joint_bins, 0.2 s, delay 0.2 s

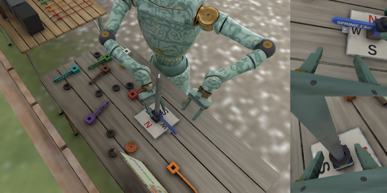R joints 86 -2 -95 74 62 -42 -139, 569 202 789, 37 65 -67, 87 -50 0, 68. L joints 71 86 -79 123 68 -45 -141, 505 353 801, 57 -21 -79, -39 -92 -4, 68. Torso joints 204. Base. Camera 1187 500 1871, -50 -30 -81, -50 86 -1

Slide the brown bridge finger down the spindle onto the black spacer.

130 134 129 139 127 123 134 158 128 128 128 128 128 128 129 158 128 128 128 128
